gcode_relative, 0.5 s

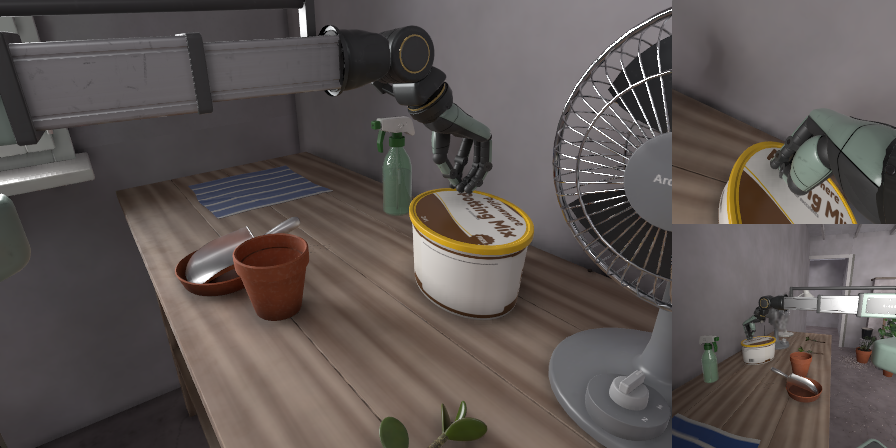R 653 522 147, 0 0 -100, 83 56 0, 0, tips 14 48 117, 25 49 125, 4 48 124, -13 51 122. Camera 644 -182 390, -25 88 -41, 97 25 -6

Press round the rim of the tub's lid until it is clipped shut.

G91 G1 X25.8 Y5.9 Z-23.0
